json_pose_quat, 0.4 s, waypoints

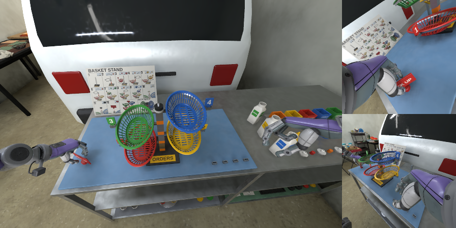R 310 -331 1054, -17 47 -87, 94 34 1, 23, tips 15 28 125, 24 66 125, 6 66 125, -10 40 66. L 468 369 842, 5 -3 -100, -87 49 -6, 26, tips 15 -27 124, 24 -67 126, 6 -68 125, -10 -40 66. Base. Head -6 44. Camera 136 -9 1386, 72 -8 -69, -11 -99 0
{"right": {"position": [0.310, -0.331, 1.054], "rotation": [0.210, -0.554, -0.791, -0.150], "gripper": 0.023, "thumb": [0.015, 0.028, 0.125], "index": [0.024, 0.066, 0.125], "middle": [0.006, 0.066, 0.125], "ring": [-0.010, 0.040, 0.066]}, "left": {"position": [0.468, 0.369, 0.842], "rotation": [0.014, -0.502, 0.864, -0.027], "gripper": 0.026, "thumb": [0.015, -0.027, 0.124], "index": [0.024, -0.067, 0.126], "middle": [0.006, -0.068, 0.125], "ring": [-0.010, -0.040, 0.066]}, "base": [0.000, 0.000, 0.000], "head": [-0.108, 0.760]}

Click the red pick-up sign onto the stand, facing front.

{"right": {"position": [0.310, -0.332, 1.054], "gripper": 0.024, "thumb": [0.015, 0.027, 0.124], "middle": [0.006, 0.065, 0.125]}, "left": {"position": [0.468, 0.369, 0.835], "rotation": [0.014, -0.499, 0.866, -0.027], "gripper": 0.017, "thumb": [0.015, -0.028, 0.124], "index": [0.024, -0.064, 0.125], "middle": [0.006, -0.065, 0.125], "ring": [-0.009, -0.040, 0.066]}, "head": [-0.110, 0.760]}
